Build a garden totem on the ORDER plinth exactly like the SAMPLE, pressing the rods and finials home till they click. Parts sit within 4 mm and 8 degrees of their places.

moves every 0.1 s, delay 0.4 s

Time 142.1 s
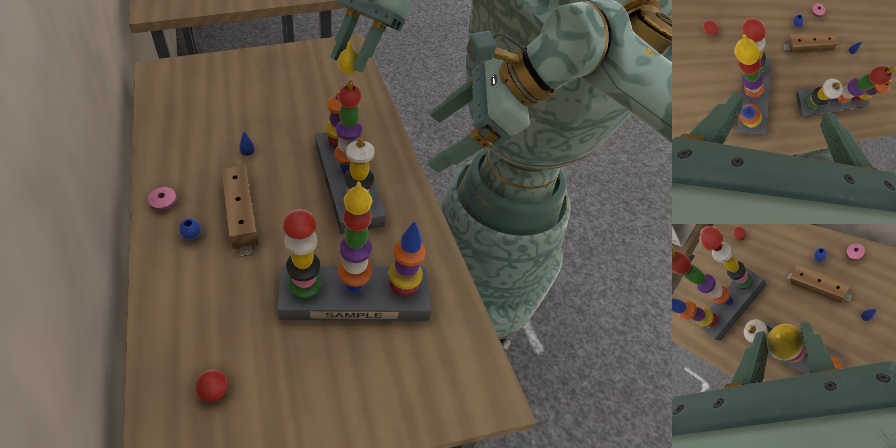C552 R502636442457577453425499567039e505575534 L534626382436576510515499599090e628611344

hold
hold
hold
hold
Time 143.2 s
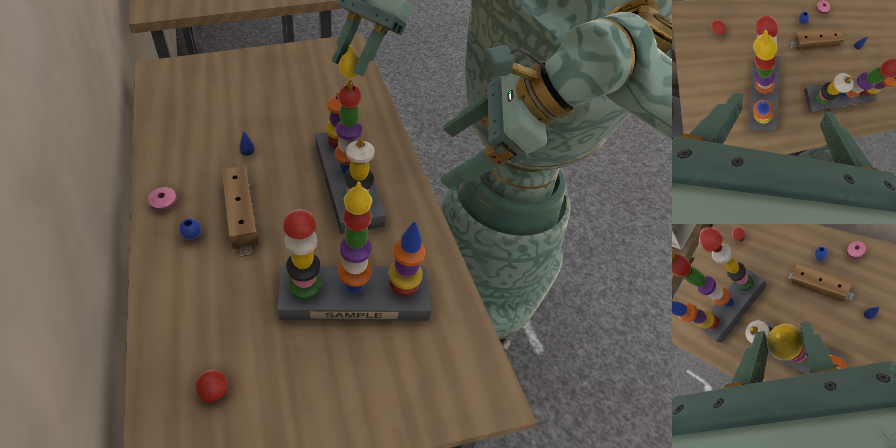C552 R502636442457577452426501567039e505575534 L535626378436576510516500599090e631612344

R501512500
R501507501
hold
hold
R500505500501500500500
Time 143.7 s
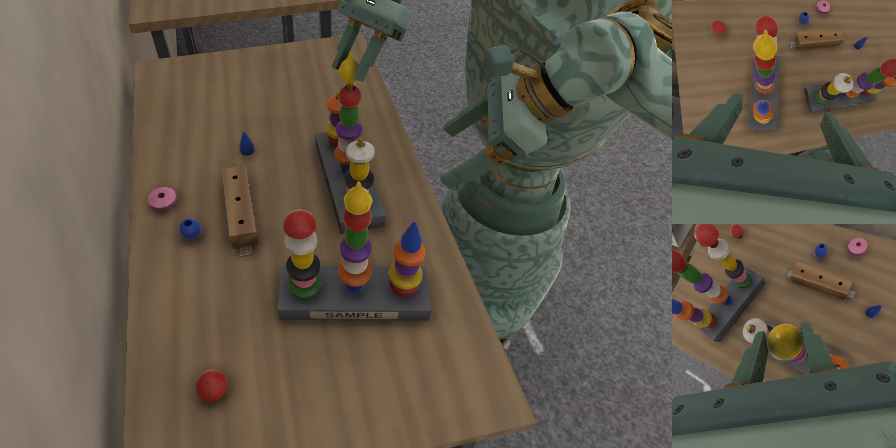C552 R502639442457577452426501567039e504577533 L535626378436576510516500599090e631612344

R499510499
R499510499
R499511499
R499512499
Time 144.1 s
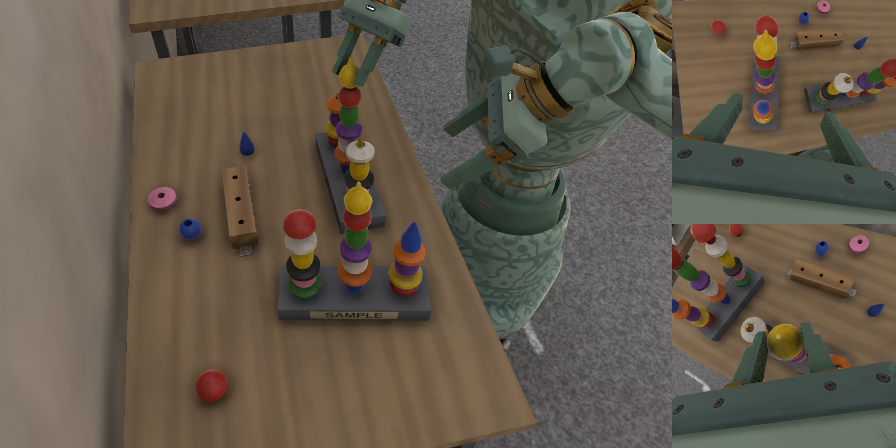C552 R503641442457576452426501567039e503578533 L535626378436576510516500599090e631612344

hold
hold
R500505500
R500500501
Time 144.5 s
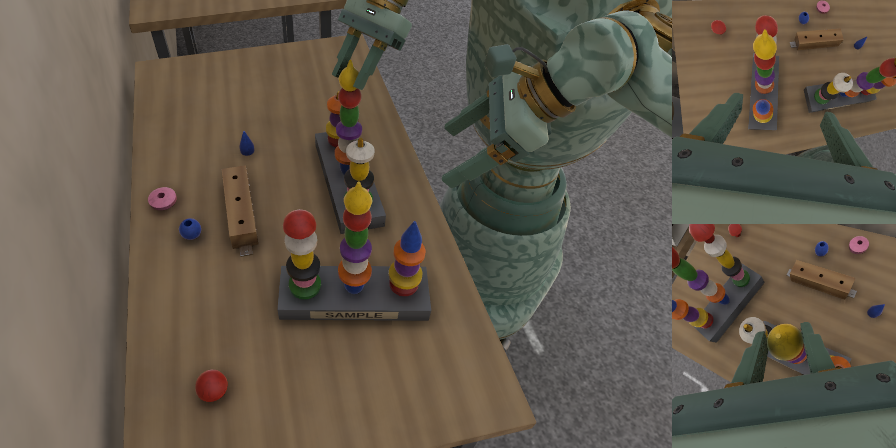C552 R502643442456576452426500567039e502579532 L536626378436576510516500599090e631612345

R500499501
hold
hold
hold
